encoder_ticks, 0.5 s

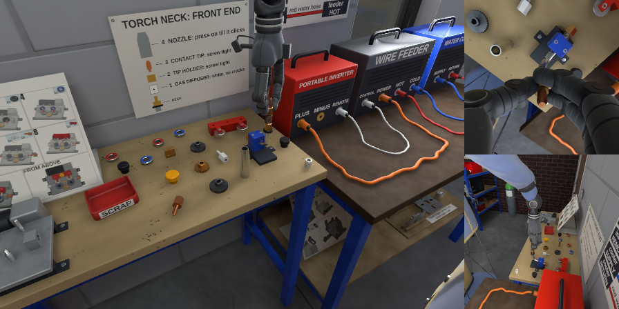R joints 133 23 -132 121 -53 23 -120, 650 -100 1000, 0 -1 -100, 50 -86 1, 0, tips 0 -15 176, 15 -1 173, -15 15 178. Torso joints 630. Base. Camera 183 326 1320, 66 -45 -60, -58 -81 -3
3566,2312,547,3419,1450,2314,682,0,0,-15,176,15,-1,173,-15,15,178,630,0,0,2048

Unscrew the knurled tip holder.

3593,2288,510,3426,1498,2321,200,4,0,-18,175,15,2,173,-15,19,177,630,0,0,2048
